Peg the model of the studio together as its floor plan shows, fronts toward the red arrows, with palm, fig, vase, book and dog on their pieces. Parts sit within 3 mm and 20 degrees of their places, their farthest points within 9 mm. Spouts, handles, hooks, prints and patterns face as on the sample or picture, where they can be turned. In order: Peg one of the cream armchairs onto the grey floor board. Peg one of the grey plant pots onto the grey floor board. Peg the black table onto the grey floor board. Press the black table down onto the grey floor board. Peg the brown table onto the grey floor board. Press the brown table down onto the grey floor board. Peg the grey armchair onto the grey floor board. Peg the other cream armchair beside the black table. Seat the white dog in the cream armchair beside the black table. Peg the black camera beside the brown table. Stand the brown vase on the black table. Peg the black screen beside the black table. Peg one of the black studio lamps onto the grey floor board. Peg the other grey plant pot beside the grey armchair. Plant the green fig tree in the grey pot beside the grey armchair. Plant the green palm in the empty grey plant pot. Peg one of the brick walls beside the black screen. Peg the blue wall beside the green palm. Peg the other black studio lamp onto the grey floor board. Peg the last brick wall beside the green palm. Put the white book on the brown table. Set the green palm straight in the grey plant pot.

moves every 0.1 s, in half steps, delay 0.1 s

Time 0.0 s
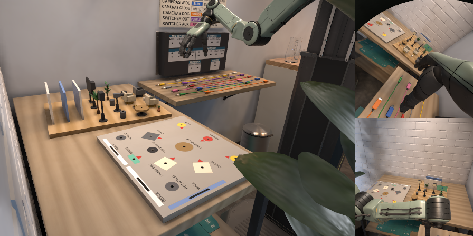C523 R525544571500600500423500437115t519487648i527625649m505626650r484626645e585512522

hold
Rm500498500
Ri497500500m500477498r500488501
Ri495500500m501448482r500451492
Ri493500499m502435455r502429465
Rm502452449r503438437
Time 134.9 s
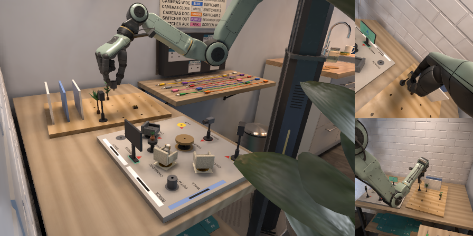C523 R446558458498600498435497424007t519538649i521575650m509554576r486552568e540533507

R536522404499496502500
R536520404499496502500
R534524408
R530536413498496499500
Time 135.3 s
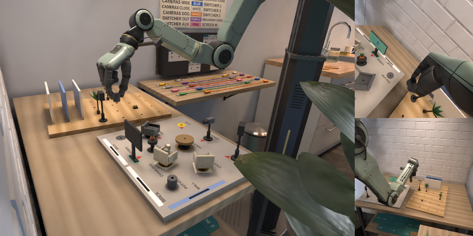C523 R454563437498600498437497423007t519538649i521575650m509554576r486552568e544534500

R529552424
R520568444499498502500
R513576468499498502500
R506564487
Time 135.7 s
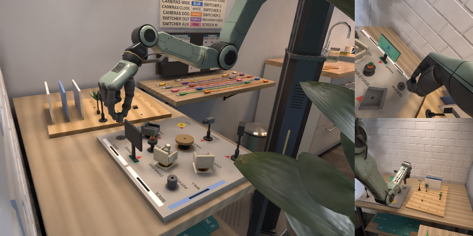C523 R458577424498600498438497421007t519538649i521575650m509554576r486552568e547534497

R501544498
R499524502
R499510502
hold
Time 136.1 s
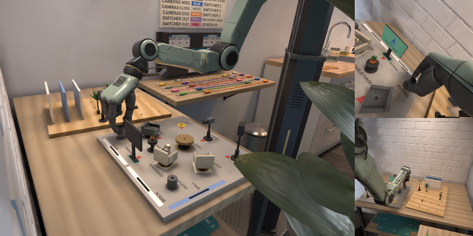C523 R458583423498600497438497421007t519538649i521575650m509554576r486552568e547534497

hold
hold
R500502500
R500508500501500498500
R502512501
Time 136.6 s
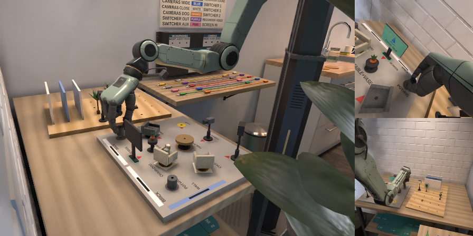C523 R459584424498600498438497421007t519538649i521575650m509554576r486552568e547534497

R501512503
R501514503
R500514500
R500514500
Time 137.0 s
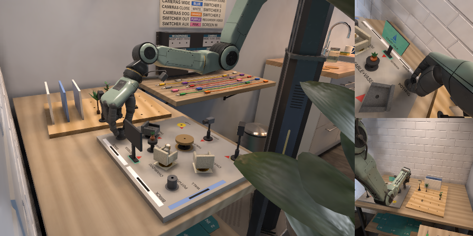C523 R458586424498600498438497421007t519538649i521574650m509554576r486552568e547534497

R500512500
R500512500
R502512501
R502510501
